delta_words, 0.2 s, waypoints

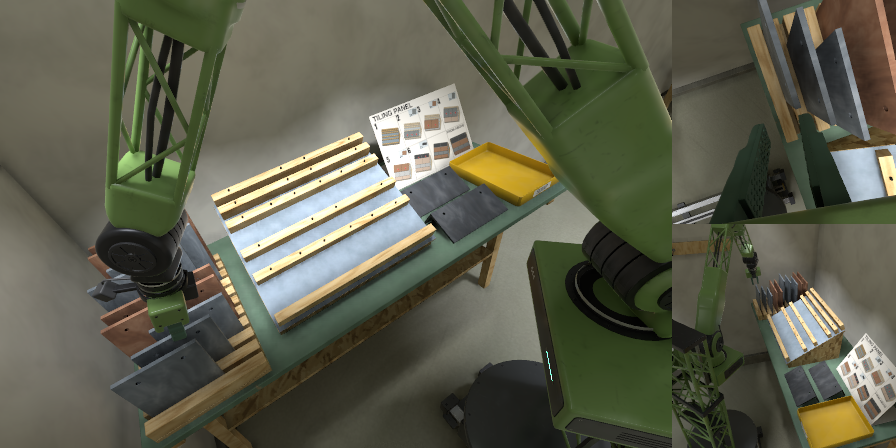R -364 480 312, -29 96 0, -44 -13 89, 28. Camera 712, -10 65 75, 99 15 0

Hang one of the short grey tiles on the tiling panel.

R left 26 down 15 near 14 ccw 3
